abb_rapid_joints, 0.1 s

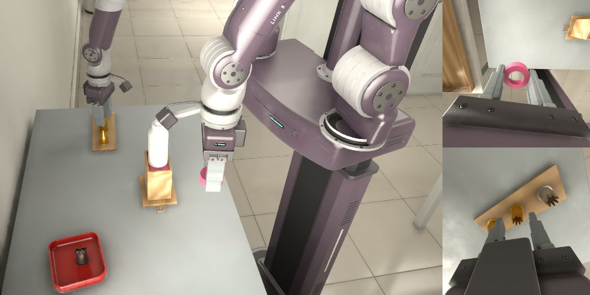R joints 39 56 32 72 -1 21 0, 383 -449 59, -2 0 -100, -62 -79 1, 46. L joints -10 2 30 119 -1 29 166, 338 142 299, 0 1 -100, -42 -91 -1, 42. Torso joints 826. Base. Camera 638 615 798, -43 -66 -61, -87 48 10
T_ROB_R: MoveAbsJ [38.7,56.5,32.1,71.7,-1.0,20.6,0.4], vmax, fine, tool0;
T_ROB_R: g_MoveTo 45.7;
T_ROB_L: MoveAbsJ [-9.7,2.4,29.8,119.3,-0.8,28.5,165.7], vmax, fine, tool0;
T_ROB_L: g_MoveTo 41.7;
Set_torso [826.4];
Set_base [0.0,0.0,0.0];

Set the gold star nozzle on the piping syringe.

T_ROB_R: MoveAbsJ [38.9,60.3,31.8,68.8,-1.1,19.7,0.3], vmax, fine, tool0;
T_ROB_L: g_MoveTo 31.7;
Set_base [-0.2,0.0,0.0];
